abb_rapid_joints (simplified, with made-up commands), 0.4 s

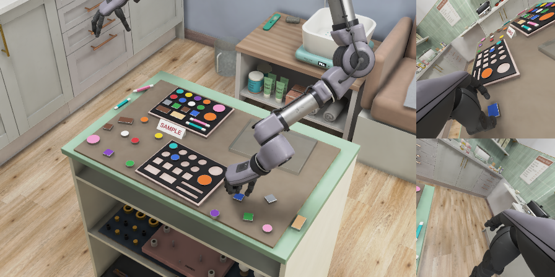R joints 10 9 89 9 -62 0, 544 -327 210, 0 0 -100, 100 0 0, 96, tips 15 -12 123, 26 105 124, 5 106 125, -16 106 122, -40 102 103. L joints -17 32 79 70 -38 -60, 306 437 43, 0 0 -100, -86 50 0, 21, tips 15 -21 124, 23 -71 125, 5 -43 75, -11 -40 66, -27 -38 60. Torso joints 693. Base. Camera 725 1492 1222, -22 -73 -65, -96 29 0
T_ROB_R: MoveAbsJ [10.2,8.6,88.9,8.7,-62.1,-0.2], v10, fine, tool0;
T_ROB_R: g_MoveTo 96.0;
T_ROB_R: Set_thumb [15.0,-12.1,123.1];
T_ROB_R: Set_index [25.9,105.4,124.4];
T_ROB_R: Set_middle [5.0,106.3,125.3];
T_ROB_R: Set_ring [-16.1,106.2,121.7];
T_ROB_R: Set_little [-39.7,102.0,103.2];
T_ROB_L: MoveAbsJ [-17.3,32.4,79.5,70.1,-38.4,-59.6], v10, fine, tool0;
T_ROB_L: g_MoveTo 21.5;
T_ROB_L: Set_thumb [15.2,-20.9,124.3];
T_ROB_L: Set_index [22.7,-71.4,125.1];
T_ROB_L: Set_middle [5.0,-43.4,74.7];
T_ROB_L: Set_ring [-11.3,-39.9,66.3];
T_ROB_L: Set_little [-27.1,-37.9,59.8];
Set_torso [693.1];
Set_base [0.0,0.0,0.0];

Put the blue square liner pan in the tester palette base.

T_ROB_L: MoveAbsJ [-16.7,32.5,78.5,70.8,-38.6,-60.5], v10, fine, tool0;
T_ROB_L: Set_thumb [15.3,-20.9,124.3];
T_ROB_L: Set_index [22.6,-71.5,125.1];
T_ROB_L: Set_middle [5.0,-43.3,74.7];
T_ROB_L: Set_ring [-11.3,-39.9,66.4];
T_ROB_L: Set_little [-26.5,-37.3,59.2];
Set_base [0.0,0.1,0.0];
